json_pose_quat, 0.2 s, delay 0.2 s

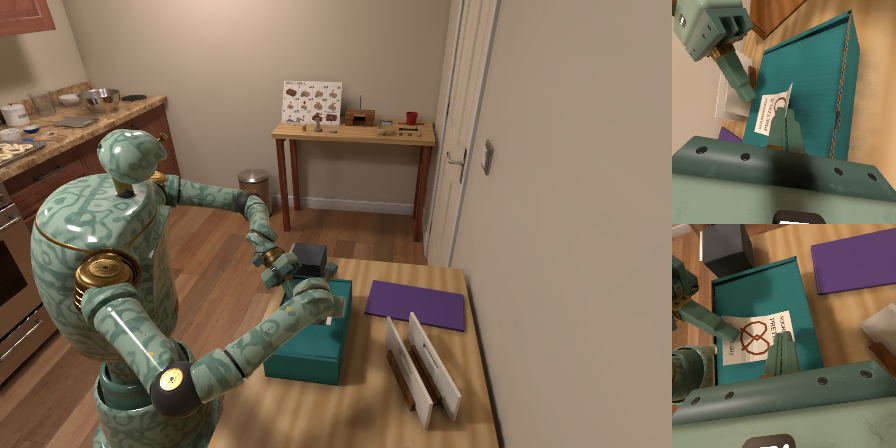R 589 -239 133, 22 62 -75, 94 -35 -1, 0. L 522 -180 119, 38 -75 -55, -63 22 -74, 0. Base. Camera 473 -963 842, 17 83 -53, 98 -20 -1
{"right": {"position": [0.589, -0.239, 0.133], "rotation": [0.205, -0.769, -0.533, -0.288], "gripper": 0.000}, "left": {"position": [0.522, -0.180, 0.119], "rotation": [0.003, 0.402, -0.782, 0.476], "gripper": 0.000}, "base": [0.000, 0.000, 0.000]}

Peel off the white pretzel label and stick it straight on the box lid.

{"right": {"position": [0.594, -0.229, 0.112], "rotation": [0.204, -0.770, -0.531, -0.289], "gripper": 0.005}, "left": {"position": [0.523, -0.180, 0.119], "rotation": [0.002, 0.403, -0.782, 0.475]}}
